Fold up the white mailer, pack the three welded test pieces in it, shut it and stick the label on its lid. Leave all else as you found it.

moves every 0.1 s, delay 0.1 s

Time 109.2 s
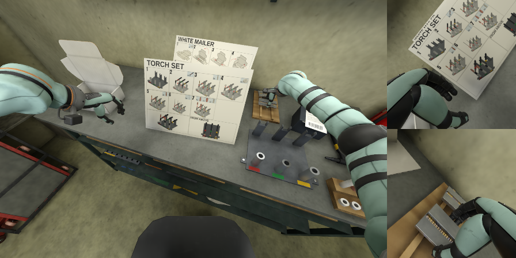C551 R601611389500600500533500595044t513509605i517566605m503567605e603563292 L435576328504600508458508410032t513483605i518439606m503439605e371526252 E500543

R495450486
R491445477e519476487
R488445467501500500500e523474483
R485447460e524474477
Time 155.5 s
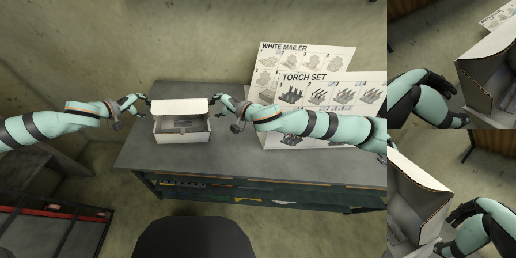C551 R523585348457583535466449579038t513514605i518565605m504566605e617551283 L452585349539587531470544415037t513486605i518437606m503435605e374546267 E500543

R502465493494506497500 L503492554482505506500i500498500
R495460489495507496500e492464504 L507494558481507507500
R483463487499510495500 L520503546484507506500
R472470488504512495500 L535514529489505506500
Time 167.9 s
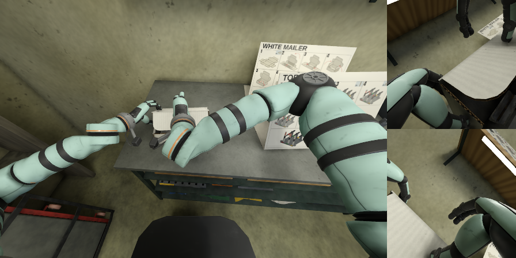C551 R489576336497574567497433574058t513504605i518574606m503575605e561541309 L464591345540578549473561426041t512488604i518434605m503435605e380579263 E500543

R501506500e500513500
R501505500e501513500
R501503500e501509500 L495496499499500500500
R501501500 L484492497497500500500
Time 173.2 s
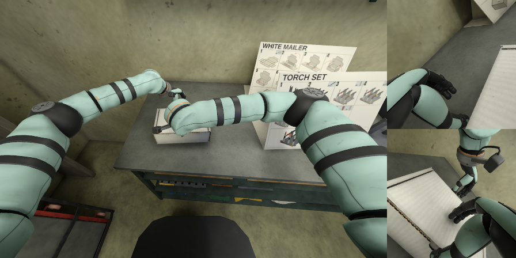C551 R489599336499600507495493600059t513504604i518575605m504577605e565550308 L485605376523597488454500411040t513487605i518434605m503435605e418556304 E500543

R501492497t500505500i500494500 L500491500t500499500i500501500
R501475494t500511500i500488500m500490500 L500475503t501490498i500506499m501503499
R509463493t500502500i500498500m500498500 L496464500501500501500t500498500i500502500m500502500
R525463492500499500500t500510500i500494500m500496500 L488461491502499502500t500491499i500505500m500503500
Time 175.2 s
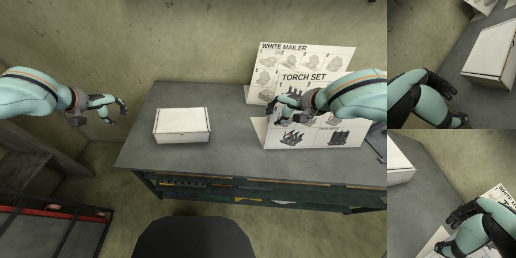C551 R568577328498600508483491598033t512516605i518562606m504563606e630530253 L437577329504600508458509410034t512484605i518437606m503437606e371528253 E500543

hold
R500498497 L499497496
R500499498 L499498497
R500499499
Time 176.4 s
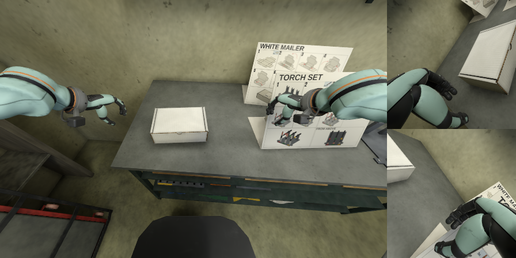C551 R568577328499600509483491598033t512516605i518562606m504563606e631530253 L437577328504600508458509410034t512484605i518437606m503437606e371528253 E500543

B495464498
B495458498
B494452497
B493448497
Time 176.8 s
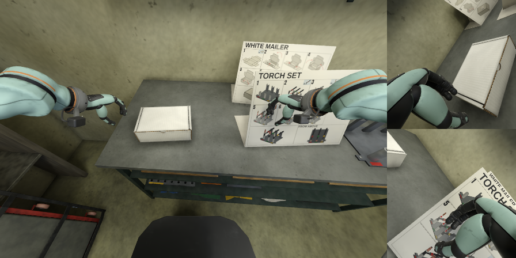C551 R568577328498600509483491598033t512516605i518562606m504563606e628530254 L437577328504600508458509410034t512484605i518437606m503437606e369528253 E500543

B493443497
B493439496
B492435496
B491433496
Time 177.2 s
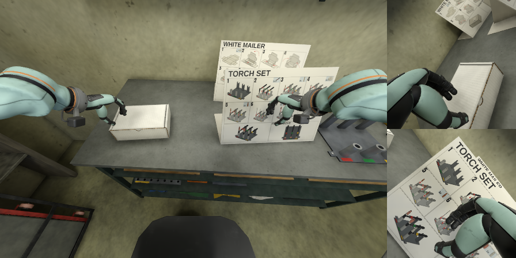C551 R568577328498600509483491598033t512516605i518562606m504563606e627530254 L437577328504600508458509410034t512484605i518437606m503437606e368528253 E500543

B491431496
B491429496
B491429496
B491429495
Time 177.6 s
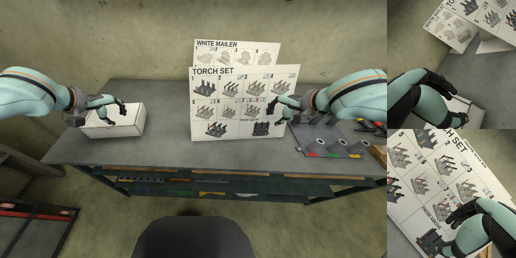C551 R568577328498600509483491598033t512516605i518562606m504563606e627530254 L437577328504600508458509410034t512484605i518437606m503437606e367528253 E500543

B491430495
B491432496
B492434496
B492437496
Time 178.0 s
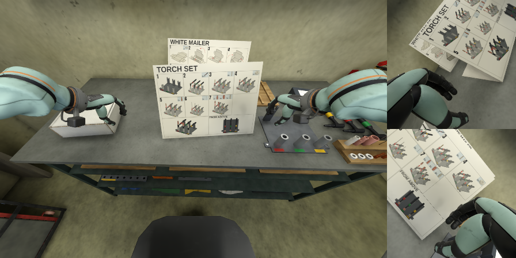C551 R568577328498600509483491598033t512516605i518562606m504563606e626530254 L436577328504600508458509410034t512484605i518437606m503437606e367528253 E500543

B492440497
B493445497
B494450497
B495455497
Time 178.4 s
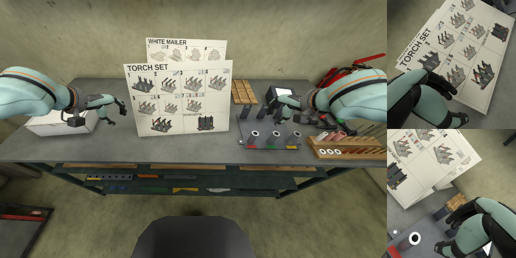C551 R568577328498600509483491598033t512516605i518562606m504563606e627530254 L436577328504600508458509410034t512484605i518437606m503437606e367528253 E500543

B495461498
B496468498
B497474498
B498481499
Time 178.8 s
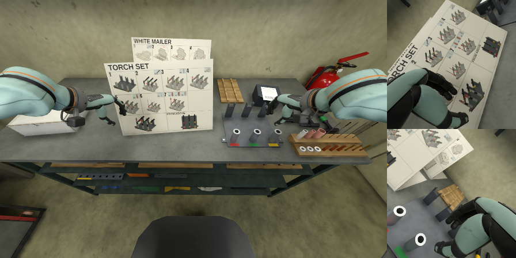C551 R567577328498600509483491598033t512516605i518562606m504563606e628530254 L436577328504600508458509410034t512484605i518437606m503437606e368528253 E500543

B498488500
B499494500
hold
hold
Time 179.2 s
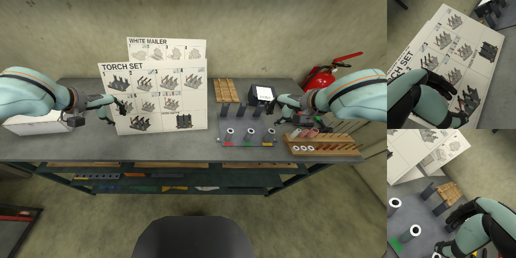C551 R568577328498600509483491598033t512516605i518562606m504563606e630530254 L436577328504600508458509410034t512484605i518437606m503437606e370528253 E500543

hold
hold
hold
R514496520509503501500
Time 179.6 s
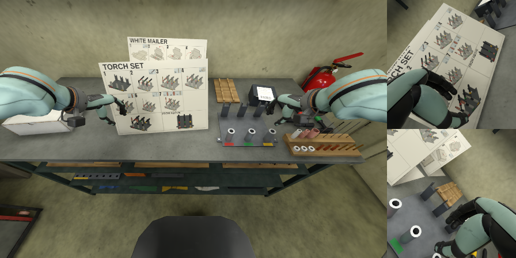C551 R568577328498600509483491598033t512516605i518562606m504563606e630530253 L437577328504600508458509410034t512484605i518437606m503437606e371528253 E500543

R527493542517506501500
R532493549520507501500
R532495549521507501500
R530503547521507501500
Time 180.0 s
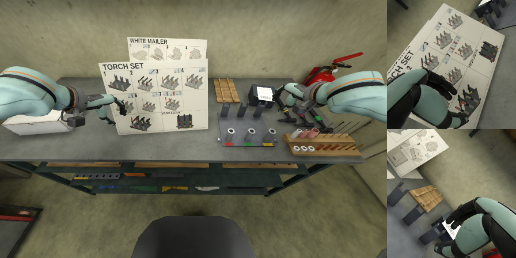C551 R579575346498595531491469595033t512516605i518562606m504562606e631532254 L437577328504600508458509410034t512484605i518437606m503437606e371528253 E500543

R528512544520506501500
R524523537517505501500
R520533531514505500500
R516539526513504500500
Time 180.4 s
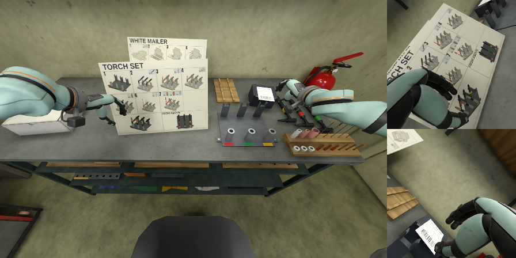C551 R589580363500585552499448585034t512516605i518562606m504562606e631544259 L437577328504600508458509410034t512484605i518437606m503437606e371528253 E500543

R514540521511503501500e491548511
R508526512507502500500
R502508503
R500500499501501500500
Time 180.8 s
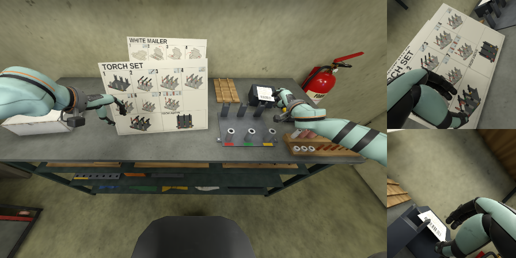C551 R595595373502577564502436577034t512516605i518562606m504562606e628561262 L437577328504600508458509410034t512484605i518437606m503437606e371527252 E500543

hold
R499499500
R500505506
R501510513
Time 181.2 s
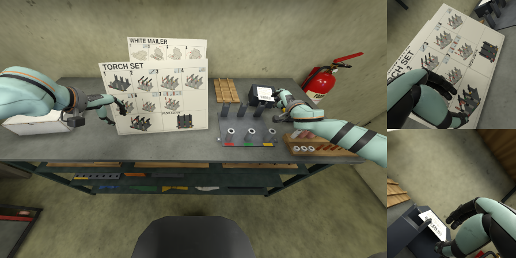C551 R595596373503577564503436577034t512516605i518562606m504562606e628562263 L437577328504600508458509410034t512484605i518437606m503437606e371528253 E500543

R501510515
R501507514
R501502512
R500499509
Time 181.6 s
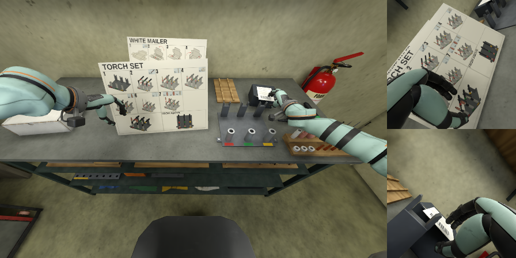C551 R596600380502577564503436577034t512516605i518562606m504562606e624566267 L437577328504600508458509410034t512484605i518437606m503437606e371527253 E500543

R500498505
hold
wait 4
R500499500
hold
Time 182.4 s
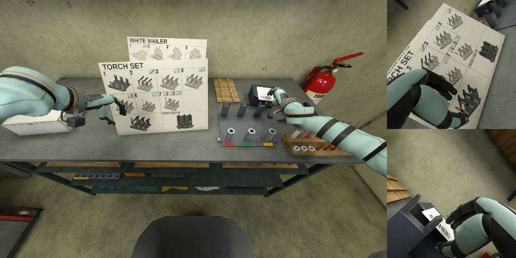C551 R596600382503577564503436577034t512516605i518562606m504562606e623567269 L437577328504600508458509410034t512484605i518437606m503437606e371527253 E500543

hold
R500498499
hold
Rt501505500i500496500m500496500
Rt501507500i500494500m500494500
Ri500493500m500494500
Rt500506500i500493500m500494500
